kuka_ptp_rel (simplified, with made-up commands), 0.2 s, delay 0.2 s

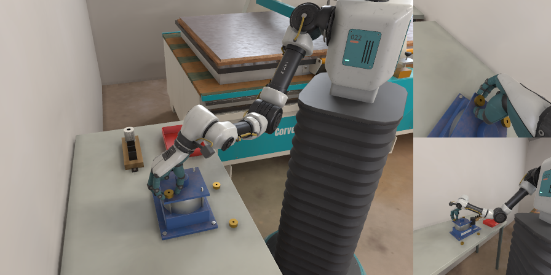R joints 30 8 80 -14 -80 35, 578 -349 141, 0 1 -100, 79 -62 -1, 29, tips 15 25 124, 24 68 125, 6 69 125, -10 40 66, -21 39 60. Torso joints 457. Base. Camera 1114 103 754, -72 -44 -53, -52 86 -1

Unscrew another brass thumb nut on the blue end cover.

PTP_REL {A1 7.20, A2 -1.67, A3 -13.57, A4 -5.66, A5 -7.43, A6 21.10}
GRIP(21.7)
SET_thumb({thumb_x 0.2, thumb_y 5.2, thumb_z 0.0})
SET_index({index_x 0.0, index_y -4.1, index_z 0.0})
SET_middle({middle_x 0.0, middle_y -3.3, middle_z 0.1})
